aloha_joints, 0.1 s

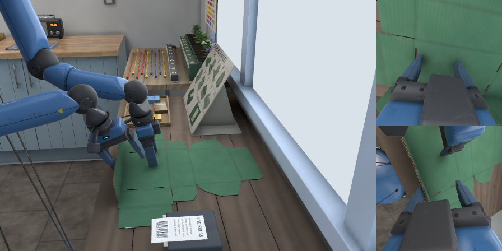R joints -21 -11 106 2 -69 -67, 440 -70 943, 41 20 -89, 91 -8 40, 81. L joints -22 12 73 -4 -75 23, 510 56 877, 19 0 -98, 0 -100 0, 80. Torso joints 845. Base. Camera 535 -982 1447, 8 91 -41, 100 -9 -1
[-0.387, 0.203, 1.276, -0.072, -1.308, 0.404, 0.85, -0.361, -0.186, 1.857, 0.042, -1.200, -1.174, 0.86, 0.845, 0.000, 0.000, 0.000]

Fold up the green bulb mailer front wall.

[-0.382, 0.209, 1.239, -0.066, -1.284, 0.391, 0.85, -0.332, -0.112, 1.761, 0.051, -1.175, -1.202, 0.85, 0.844, 0.000, 0.000, 0.000]
